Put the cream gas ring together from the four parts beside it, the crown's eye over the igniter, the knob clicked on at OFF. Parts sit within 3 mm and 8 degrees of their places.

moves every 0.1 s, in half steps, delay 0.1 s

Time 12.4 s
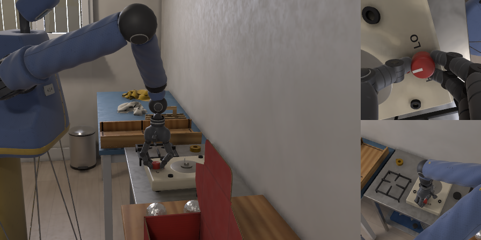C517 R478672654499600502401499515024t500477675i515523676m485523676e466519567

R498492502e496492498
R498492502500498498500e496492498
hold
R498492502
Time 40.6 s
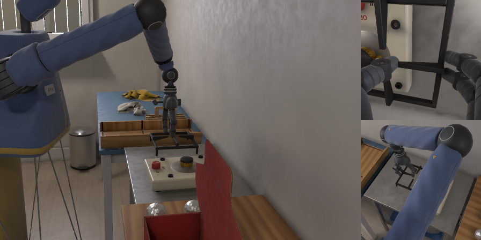C517 R494652696503599484478516596068t500454676i515545678m485545678e471513614

R547510423e509520446
R539512437e511526452
R531516448e508522468
R521512466e504510486
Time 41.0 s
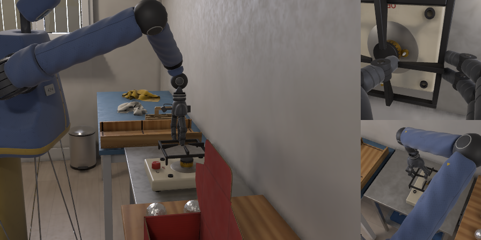C517 R504655680504599484477516596068t500454676i515545678m485545678e472517602

R510508480e504508498
R504500494e502504506
R500496500e500498510
Re500498512
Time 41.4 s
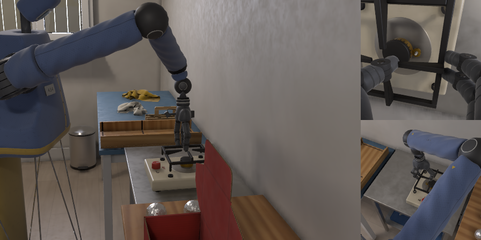C517 R506658676504599484477517596068t500454676i515545678m485545678e473518600

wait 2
R498492502
hold
R498492504494500498500
hold
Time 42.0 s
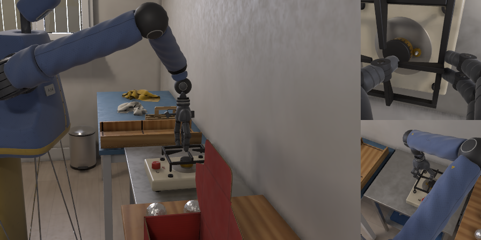C517 R506658676504599483477517596068t500454676i515545678m485545678e473518601

hold
hold
R496496502
R496500502
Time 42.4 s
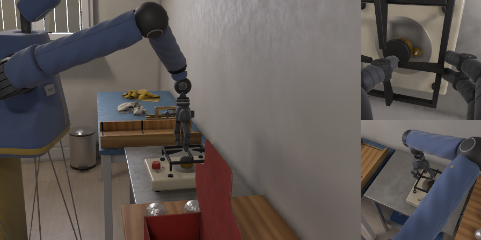C517 R506658676504598483477518596068t500454676i515545678m485545678e473518601

R496504504498498500500
R498506504
R498508502
R498506502e504508506
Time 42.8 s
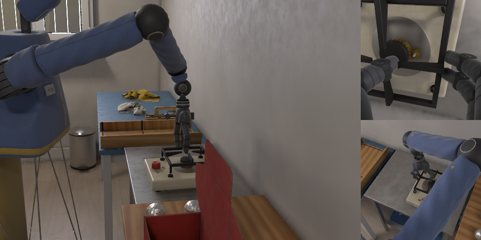C517 R506661676504599483476517596068t500454676i515545678m485545678e474520601

R498506502e504508508
R498504502e504506508
R498504502e504504510
R498500504e502502510
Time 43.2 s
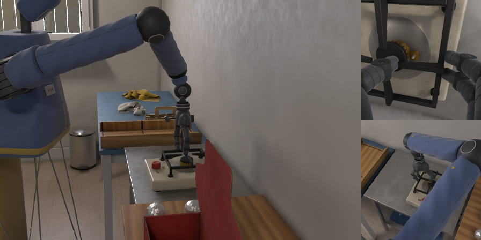C517 R506663676504599484477517596068t500454676i515545678m485545678e474522601

Re502502510
Re500500508
R498494502e500498506
Re500500506
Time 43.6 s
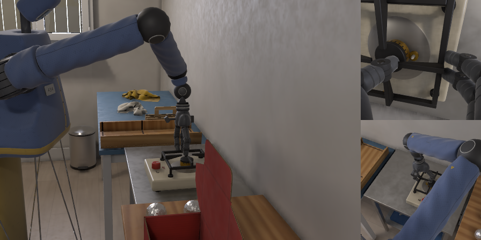C517 R506664676504598483477517596068t500454676i515545678m485545678e474522601

Re500500504
Re500500504
R498498502500500500500t500532492i500475495m500475495e500498506
Rt500511498i500491499m500491499e500498506
R498496502t500499500i500501500m500501500
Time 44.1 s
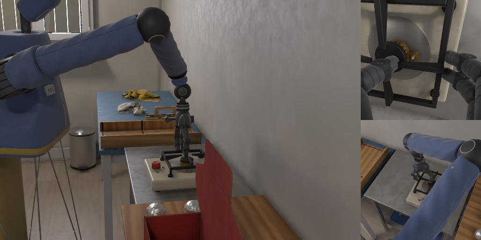C517 R506664676504599484477517596068t500454676i515545678m485545678e474521601

Rt500498500i500502500m500502500
R498494502t500497500i500503500m500503500
R498486502t500496500i500504500m500504500
R496472502t500488500i500512500m500512500
